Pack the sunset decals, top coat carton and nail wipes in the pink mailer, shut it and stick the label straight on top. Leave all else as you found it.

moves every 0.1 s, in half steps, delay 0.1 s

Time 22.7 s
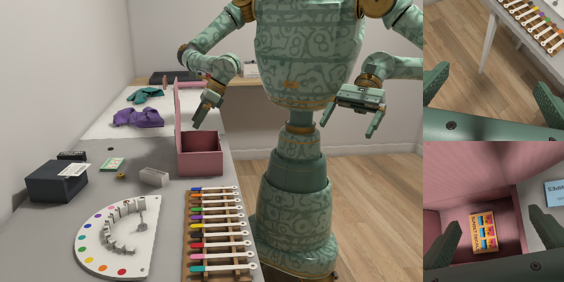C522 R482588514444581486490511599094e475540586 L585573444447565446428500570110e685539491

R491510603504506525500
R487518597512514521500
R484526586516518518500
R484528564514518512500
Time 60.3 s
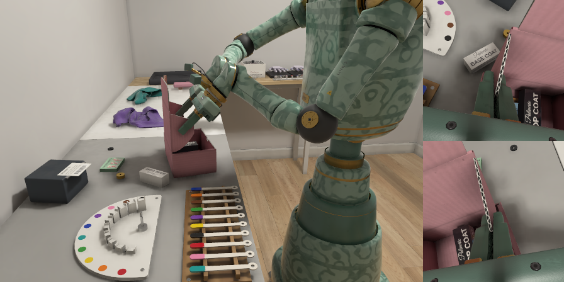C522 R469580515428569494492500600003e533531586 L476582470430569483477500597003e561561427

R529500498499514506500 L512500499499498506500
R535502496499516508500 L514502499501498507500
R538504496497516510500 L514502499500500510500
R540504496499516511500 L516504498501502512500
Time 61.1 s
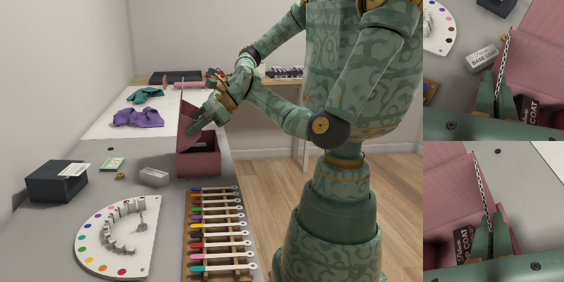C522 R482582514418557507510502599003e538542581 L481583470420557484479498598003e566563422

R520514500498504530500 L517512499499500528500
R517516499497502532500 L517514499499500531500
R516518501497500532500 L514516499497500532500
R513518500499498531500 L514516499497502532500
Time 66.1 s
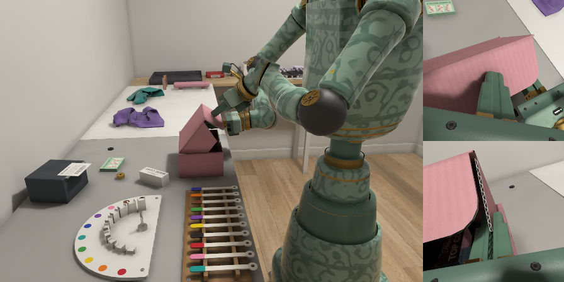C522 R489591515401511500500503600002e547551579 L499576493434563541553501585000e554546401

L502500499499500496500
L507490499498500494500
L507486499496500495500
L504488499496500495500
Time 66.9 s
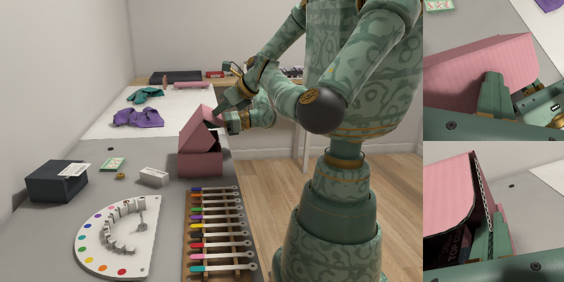C522 R489590515401512500500504600002e546551579 L501575493436566540553500585000e552545401

R500498500500500500518
hold
hold
R503500500
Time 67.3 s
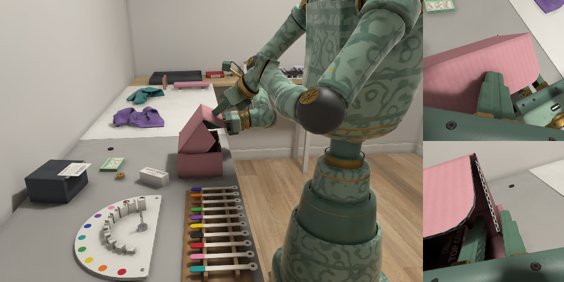C522 R489590515401512500500503600020e546551579 L501575493436566540553500585000e552545401

R508500501
R518498501
R536494505e512504509
R556492510501500494500e519506521
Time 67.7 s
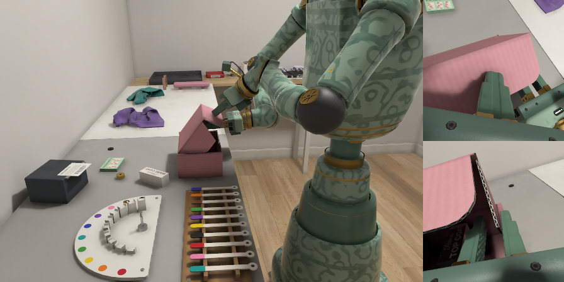C522 R491590515401512500500503600020e547551580 L500575493436566540553500585000e552545401

R567486524503500485497e522500541
R565480541506500472500
R545472548509500460496
R517466551510502454500
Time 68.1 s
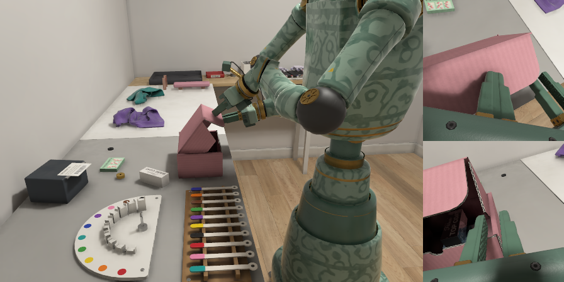C522 R505586522405530500500500600013e552550591 L501575493436566540553500585000e552545401

R482466545509504453497
R453472534506504452500e466442534
R430476521502504453500
R417482507497504454500
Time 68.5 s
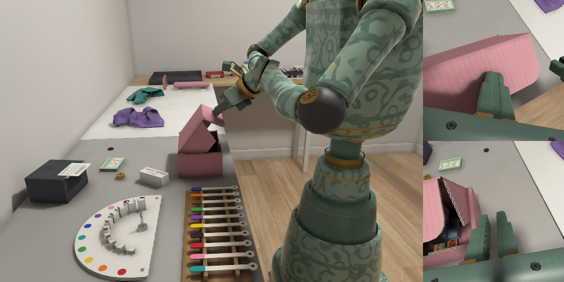C522 R499581529418557504501496600010e549542598 L501575493436566540553500585000e552545401

R408490496493504455497
R404498484490502457500
R405504472486500460497
R408510460483498462500
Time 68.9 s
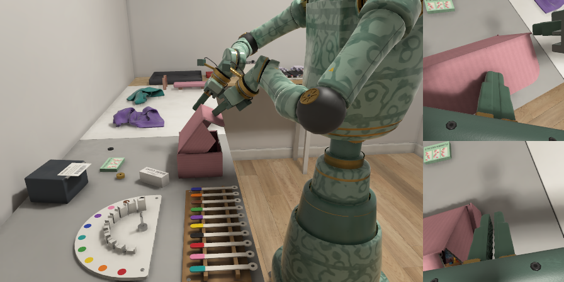C522 R478579527442581500503502600000e535529594 L501575493436566540553500585000e553545401

R415518447480494465500
R426528434476492466500
R444536422474490470500
R462546413474486472500
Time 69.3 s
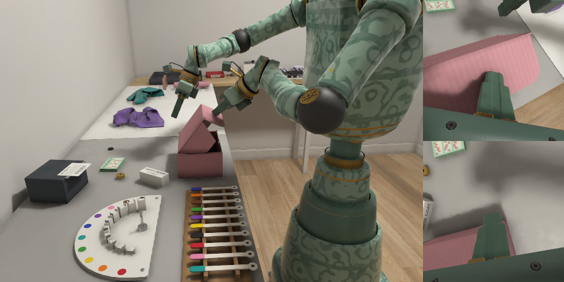C522 R463583516462591486501516599000e529526583 L501575493436566540553500585000e553545401

R483550409475484474500
R501554410477484477500
R514548423481486482500
R517538446489490489500
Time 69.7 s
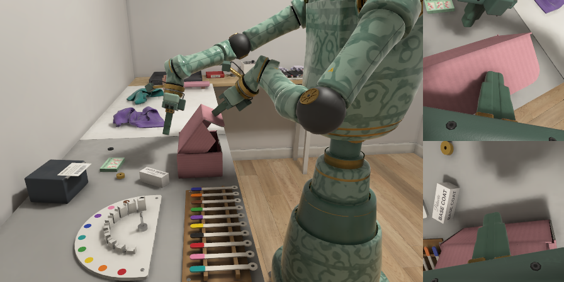C522 R460594496482592464495535593000e526530560 L501575493436566540553500585000e552545401

R513524472495494494500
R507512489
hold
hold
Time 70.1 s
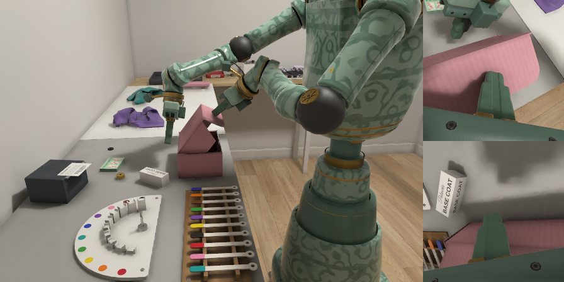C522 R462597492486591462493538592000e526531555 L501575493436566540553500585000e552545401

R504504499
R510508500 L500502500500498500500
R516512501
R520514502500498500500 L500504500
R521514501 L498506501
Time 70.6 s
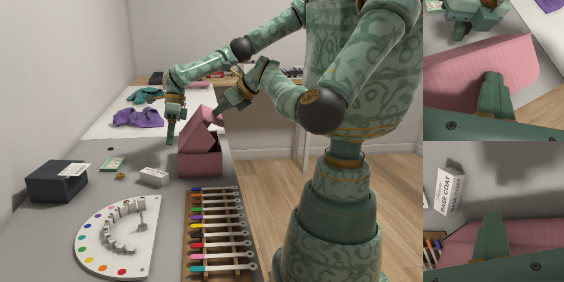C522 R464599492486591462493537592000e527533557 L501575493436566540553500585000e553545401

R520512500 L498510501501500502500
R513506500 L496516501502500503500
R510504500 L493522501
L493526501504498505500
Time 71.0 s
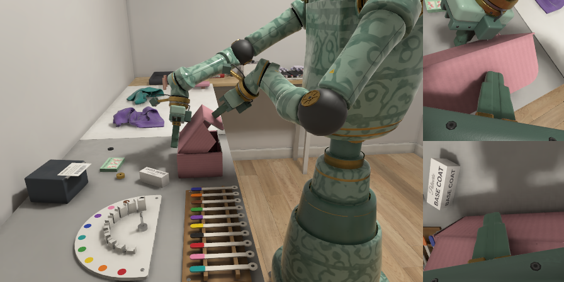C522 R467601492487591462492537592000e528534559 L500577493435565540553500585000e554546401

L493530501504498505500
L496532501504500505500
L498534501502500506500
L498536501502500506500
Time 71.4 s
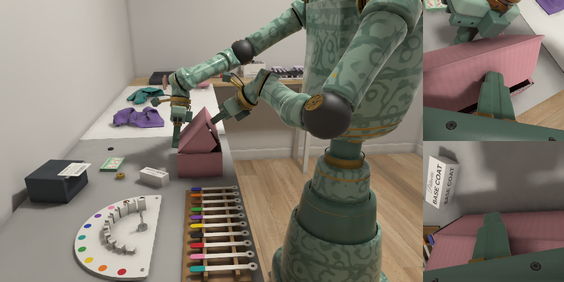C522 R467601492486591462492537592000e528535559 L499582493433562541552500585000e556548401

L501536502505500506500
L503536500505500506500
L506532501505500506500
L508530501504498505500
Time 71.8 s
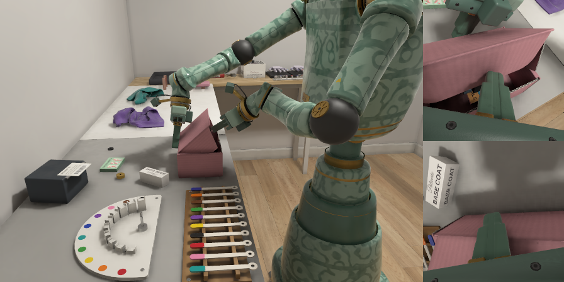C522 R467601492486591462492537592000e528535559 L500589493430557543553500585000e560551401

L508528501
L508520501501500502500
L506514501
L503506500
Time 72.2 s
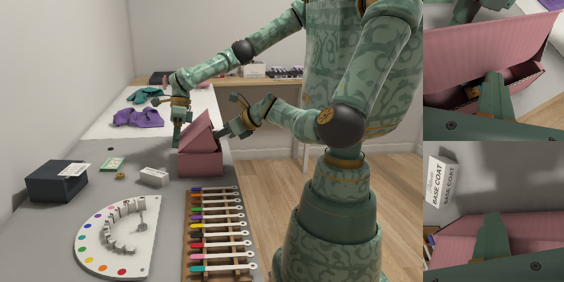C522 R467601492486591462492537592000e528535559 L501595493429555544552500585000e564554401

hold
hold
R500500500504500505500
R500500503509502508500
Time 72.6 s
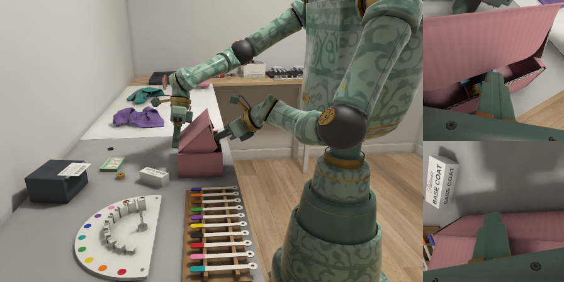C522 R467601492486591462492537592000e528535559 L502596493429554544552500585000e564554401

R498500504517502515500
R496498505522502521500 L500500500
R496496505524504524500
R495494504522506526500
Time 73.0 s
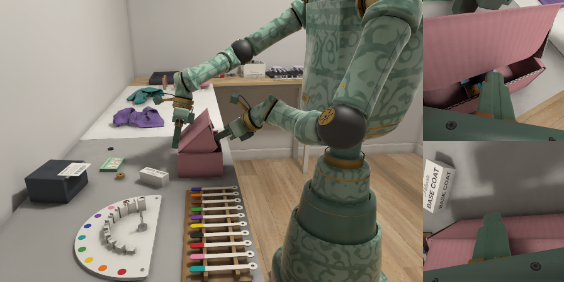C522 R467601493477593472490526596000e528534560 L502595493429554544552500585000e564554401

R497494502517506525500
R497496500513506523500
R498500501510506523500
R499500498506504524500
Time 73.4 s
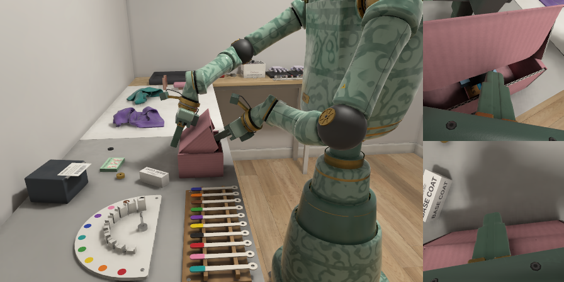C522 R466600494461591486491512599000e528534560 L502596493429555544552499585000e564554401

R500500500503502523500
R500500500500502523500
R500500500499502521500
R500502500499502521500e506508508
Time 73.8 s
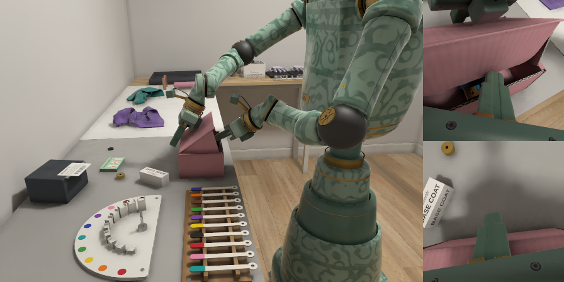C522 R465599494447584489491507599000e529536561 L502596493429555544552499585000e564554401

R500502500498502517500
R500504500499500511500
R502504499
hold
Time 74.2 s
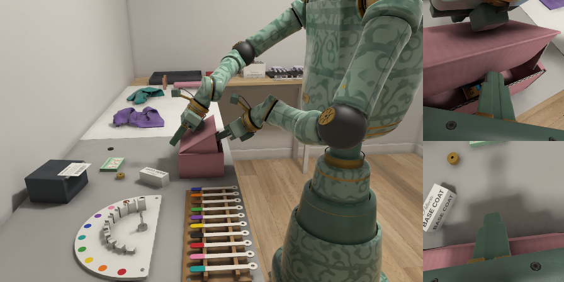C522 R465598494439579489490507599000e530536562 L502596493429555544552499585000e564554401

hold
R500504500499502508500 L504494499
R500504500500502513500 L509490495
R500504500499502516500 L517486492
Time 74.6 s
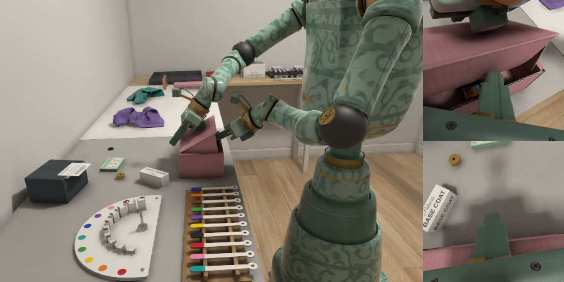C522 R465598494437577489490507599000e530536562 L503595493429555544553499585000e564554401

R498502501499502518500 L521482488
R498500501500502520500 L525478480500500503500
R498500501500502523500 L527474469501500504500
R497496500500502523500 L525470458504500505500
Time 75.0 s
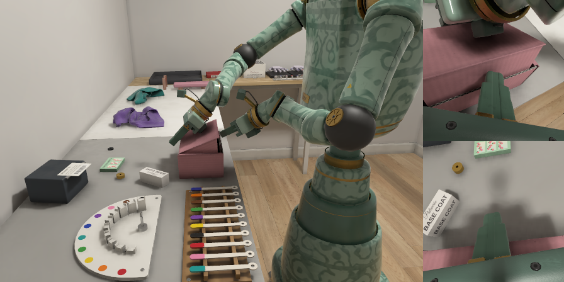C522 R464598494428569490490505599000e532539563 L508591489428554544553500585000e568552396

R496494501500502523500 L518464451505502506500
R497496502502502522500 L509464447505502506500
R498498501500504520500 L503468449503502508500
R498496501499502516500 L501476462504502505500
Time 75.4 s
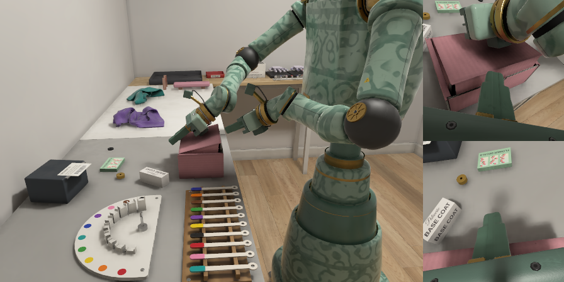C522 R464596494419558491491503600000e534542562 L510583478426549547554500584000e573546385

R500496500500500513500 L499482476502502503500
R500500500499500508500 L499490488
hold
L500500500
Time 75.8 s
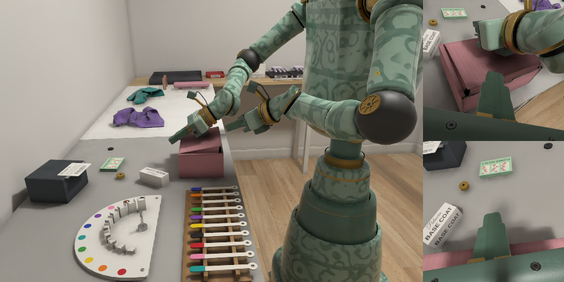C522 R463596494416553491491503600000e535543562 L510581475426547548554500584000e574543381

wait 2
R500498503499502508500
R500496503501502517500
R501496502500502523500
R501496502500504523500
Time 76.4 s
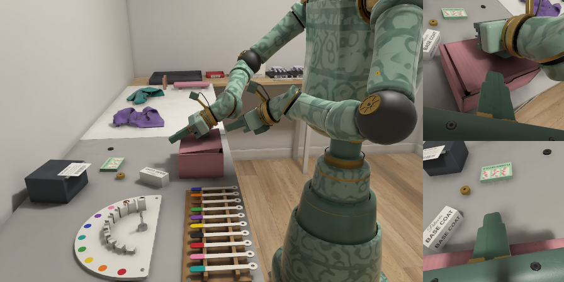C522 R463595494411545492492502600000e536545562 L510581475426547548554500584000e574543381

R501498502499504521500
R500496500499502521500
R501498502499502518500
R501500502501502514500
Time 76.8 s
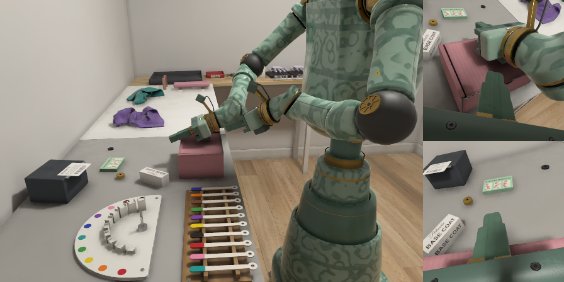C522 R463594494406534493493501600000e538547561 L510581475426547548554500584000e574543381

hold
R500506500499500506500
hold
hold
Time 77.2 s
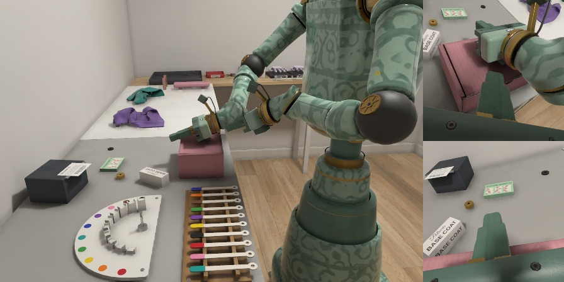C522 R464593494405531493493501600000e538548560 L510581475426547548554500584000e574543381

R500498503
R497486502501502502500 L497498500501500502500
R488464507506506498500 L486496501506498498500
R474444515511510491500 L471492505515496493500
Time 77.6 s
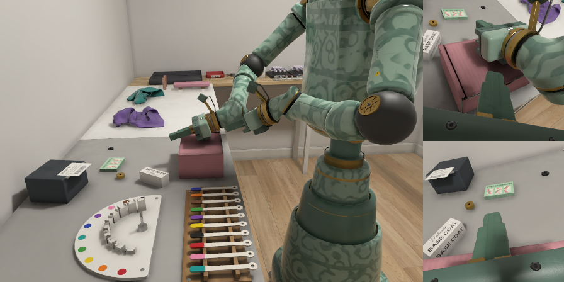C522 R463592494405531494493500600000e538548561 L510581475426547548554499584000e574543381

R456438524515514481500e467462500 L449488507526496488500
R441442531519514470500e458448492 L433486509535496480508
R431446536516508459500 L423484509542496472500
R430448537508500455500 L423482509544496468505
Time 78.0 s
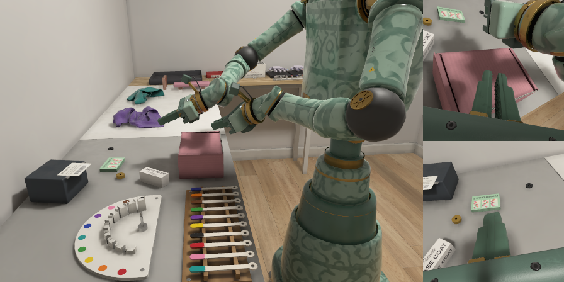C522 R452578500414550507501488599000e530537560 L496579477430544557549472582006e567541383

R431448536498488461500 L423482509537494463500
R432446533488476471500 L426482509534494459505
R430444534483468485500 L427482511528490455500
R429444535483464501500 L427480511523484454506
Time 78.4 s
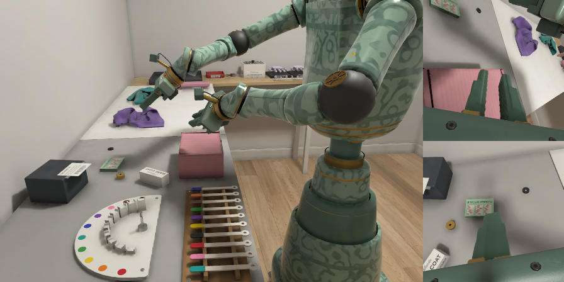C522 R439568506426567495488493599000e524527565 L482575478438546564535442574016e557535385

R429444535485466514500 L429480512518478455500
R432448533489470519500 L431480516515472458503e444464541
R447460526492480516500 L435480518513464462500e457490546
R465474520496488511500 L439480517514458466500
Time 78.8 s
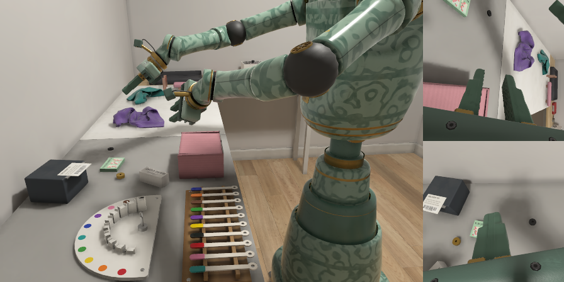C522 R423556514424558471465501594000e522517574 L465571482442556559497426567025e541523394

R485486509 L442480517516454475500
R494494502 L445482517518452481500
R500500500501500502500 L448484518520452487500
L447482516521452491500
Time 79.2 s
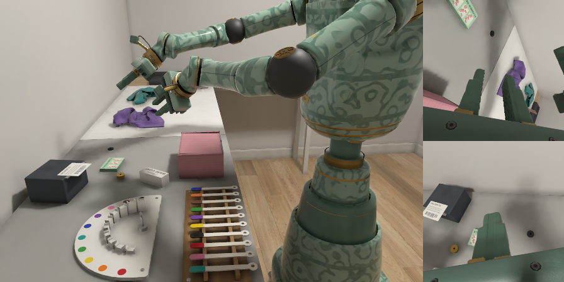C522 R421555515423556469463500593000e522516574 L455568485435559548468422553025e537527402

L445482517525454496500
L445482517524458499500
L454488513520468500500
L468490507513478500500
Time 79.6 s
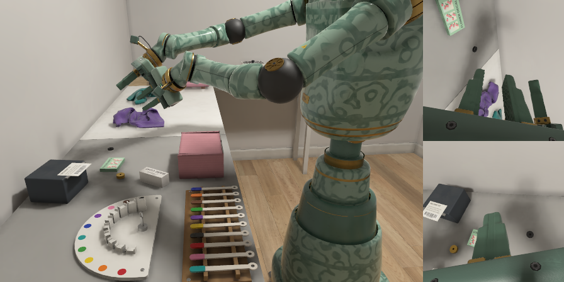C522 R421555515423556469463500593000e522516574 L444564489424555536452416527025e535533415

L484494502
L496496501501496502500
hold
hold
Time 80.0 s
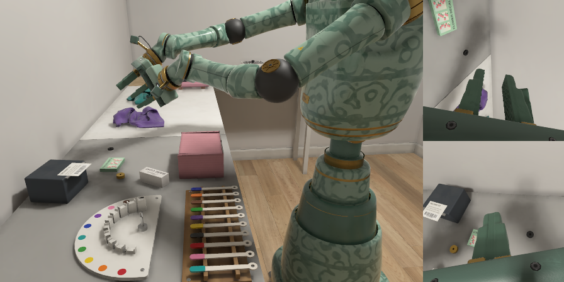C522 R421555515423556469463500593000e522516574 L440563489422553532451415520025e534534421

hold
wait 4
B501500501
B503500504
L500498500 B507501509
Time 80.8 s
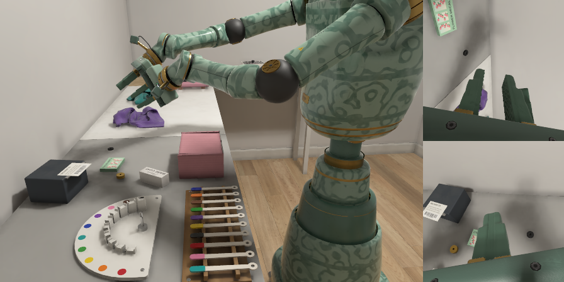C522 R421555515423556469463500593000e522516574 L440563489422553532451415520025e535534421

B511501514
B514502518
B517502522
B519502526
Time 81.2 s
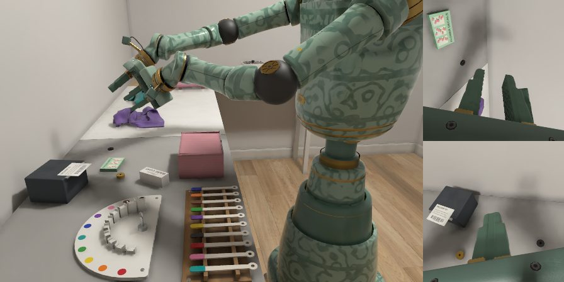C522 R415555506424556466459500591000e515516570 L436563481420553529450415518025e533534417

B521502529
B523502530
B524503531
B523503531
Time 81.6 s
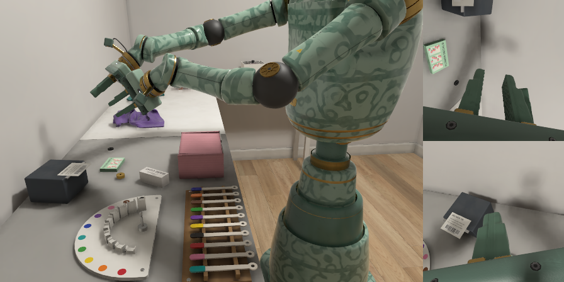C522 R406555488427556460451500587000e501516561 L429563465418553522449415514025e531534410

B522503530
B521502528
B520502526
B518502523
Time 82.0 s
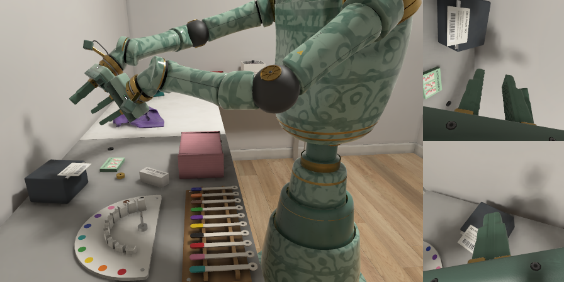C522 R399555469431556454444500583000e487516549 L423563448417553515448415510025e530534402

B515502519
B511501515
B507501510
B503500505
